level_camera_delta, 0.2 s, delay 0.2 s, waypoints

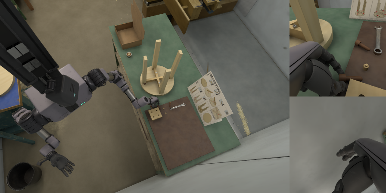R -455 1165 8, 49 -83 -28, 68 56 -48, 96, tips 15 -12 123, 26 105 124, 5 106 125, -16 106 122, -40 102 103. L 200 1523 572, 38 88 -28, -50 -6 -86, 3, tips 15 -34 124, 22 -60 125, 5 -44 69, -11 -40 61, -27 -38 56. Base. Camera 2409, 5 92 40, 100 -5 0

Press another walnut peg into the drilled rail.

R500500500t500500500r500500500 L500485505500500500497t502488496i499512496m500500495r500499496l500499498 B500500500
